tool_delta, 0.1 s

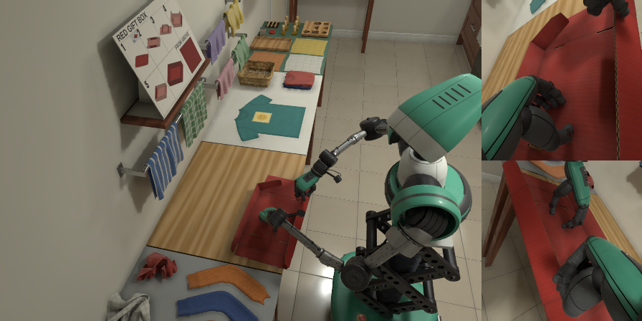R 210 1255 1072, -7 100 -3, -90 -8 -42, 0, tips 21 44 80, 18 43 123, 6 43 75, -10 40 66, -22 39 60. L 66 1287 956, -1 100 2, 23 2 -97, 38, tips 15 -26 122, 21 -78 125, 4 -81 125, -13 -83 122, -27 -85 110. Base. Camera 1303, -4 68 73, 100 6 0

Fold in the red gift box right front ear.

R514489496500500500500t500500500i499506502m500500500r500500500l500500500 L501505519497501500518t500514502i500496501m500498501 B500500500
